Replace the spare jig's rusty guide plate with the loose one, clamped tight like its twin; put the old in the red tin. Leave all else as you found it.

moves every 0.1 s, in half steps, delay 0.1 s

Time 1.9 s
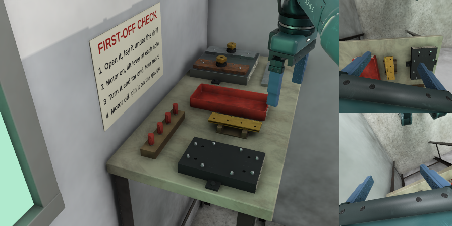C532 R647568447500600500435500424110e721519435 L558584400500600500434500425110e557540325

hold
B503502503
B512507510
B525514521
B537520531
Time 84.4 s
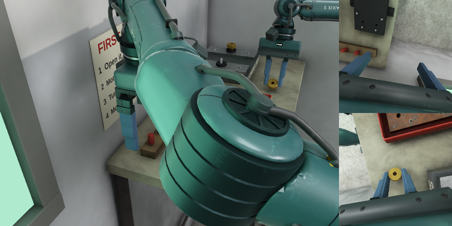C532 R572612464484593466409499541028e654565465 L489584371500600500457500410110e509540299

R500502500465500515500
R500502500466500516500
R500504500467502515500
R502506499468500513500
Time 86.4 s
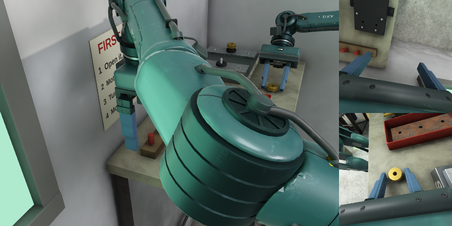C532 R572614464470568433409500541042e654567465 L489584371500600500457500410110e509540299

R500498500527500487500
R500498500532500487500
R500498500535500485500
R501500502536500483500
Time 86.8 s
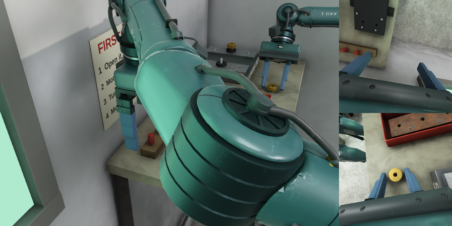C532 R573614464477584451409499541042e655568464 L489584371500600500457500410110e509540299

R501502502534500484500
R500504500534500484500
R500504500534500484500e489480504
R501504502534500484500
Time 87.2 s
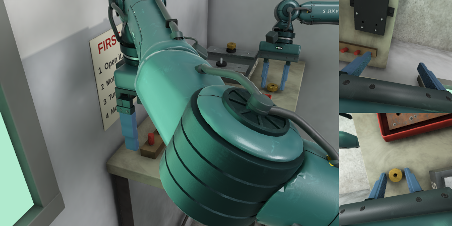C532 R573615464488596474409500541042e653563465 L489584371500600500457500410110e509540299

R501506502531500485500
R498502501528500489500
R500502500524500489500
R500502500517500493500
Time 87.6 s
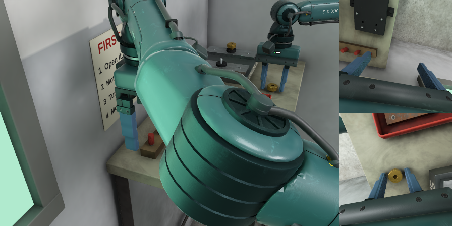C532 R573615464497600495409500541042e649557465 L489584371500600500457500410110e509540299

R500502500511500494500
R500502500505500497500
hold
hold
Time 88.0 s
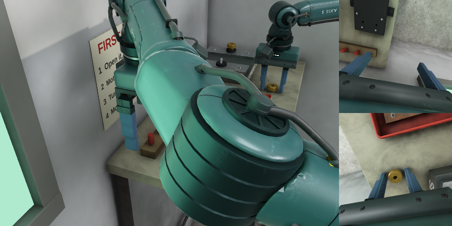C532 R573616464500600500409500541042e648555465 L489584371500600500457500410110e509540299

hold
R500500500500498500460
R500500500500498500460
R500500500500500500462
hold
